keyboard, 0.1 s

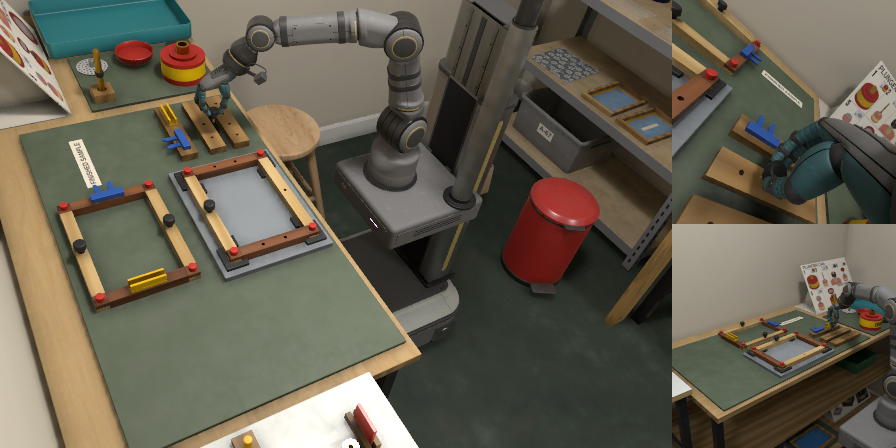R -175 888 1212, 0 100 0, -97 0 -24, 16, tips 13 24 105, 19 52 105, 5 53 106. Base. Camera 985, 9 71 70, 99 -13 0

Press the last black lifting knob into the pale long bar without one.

> d12 r1 s12 q4 x15
